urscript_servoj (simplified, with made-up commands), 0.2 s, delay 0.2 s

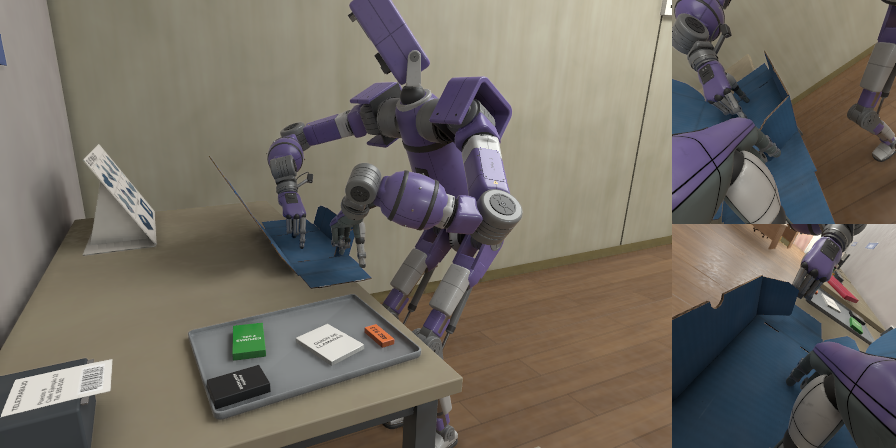R joints 93 60 -85 117 82 -44 -21, 423 -119 816, 1 0 -100, 29 96 0, 59, tips 14 -4 124, 14 97 125, 6 43 68, -10 42 60. L joints 63 44 -36 110 -95 89 127, 418 141 840, 0 5 -100, 16 99 5, 71, tips 15 12 123, 16 -104 124, 6 -44 75, -10 -41 66. Torso joints 387. Base. Camera 1020 979 1230, -53 -80 -29, -83 56 -1
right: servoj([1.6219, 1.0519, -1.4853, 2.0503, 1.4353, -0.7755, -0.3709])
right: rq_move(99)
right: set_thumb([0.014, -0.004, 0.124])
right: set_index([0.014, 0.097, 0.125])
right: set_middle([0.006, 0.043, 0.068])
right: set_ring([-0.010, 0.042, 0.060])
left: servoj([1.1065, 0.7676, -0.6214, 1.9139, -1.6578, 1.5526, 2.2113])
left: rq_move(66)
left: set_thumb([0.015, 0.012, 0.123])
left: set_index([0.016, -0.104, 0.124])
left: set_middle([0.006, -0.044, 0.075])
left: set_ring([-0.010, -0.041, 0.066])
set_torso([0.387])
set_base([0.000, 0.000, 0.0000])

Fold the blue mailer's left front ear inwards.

right: servoj([1.6121, 1.0508, -1.4921, 2.0414, 1.4341, -0.7695, -0.3808])
right: rq_move(139)
right: set_thumb([0.015, 0.002, 0.125])
right: set_index([0.015, 0.092, 0.126])
left: servoj([1.1772, 0.6292, -0.7035, 1.9180, -1.7459, 1.5567, 2.3430])
left: rq_move(61)
left: set_index([0.015, -0.109, 0.122])
